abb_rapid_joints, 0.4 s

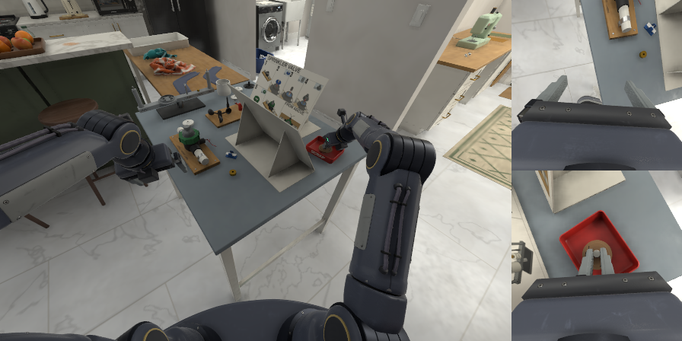R joints 9 49 -19 55 20 42 137, 713 -390 45, 55 10 -83, 17 -99 0, 13. L joints 24 1 41 106 -32 57 -140, 450 210 203, 43 1 -90, 22 -97 10, 110. Torso joints 390. Base. Head -6 46. Camera 53 -8 605, 69 -7 -72, -10 -100 0
T_ROB_R: MoveAbsJ [8.7,48.8,-19.2,55.3,19.7,42.4,136.7], vmax, fine, tool0;
T_ROB_R: g_MoveTo 13.0;
T_ROB_L: MoveAbsJ [24.0,0.9,40.7,105.6,-31.5,56.9,-140.2], vmax, fine, tool0;
T_ROB_L: g_MoveTo 109.7;
Set_torso [389.6];
Set_base [0.0,0.0,0.0];
Set_head [-5.7,45.8];

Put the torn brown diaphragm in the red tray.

T_ROB_R: MoveAbsJ [9.4,49.7,-18.7,56.0,20.3,40.7,135.8], vmax, fine, tool0;
T_ROB_R: g_MoveTo 0.0;
T_ROB_L: MoveAbsJ [24.0,0.9,40.7,105.6,-31.6,56.9,-140.1], vmax, fine, tool0;
Set_base [0.0,-0.2,0.0];
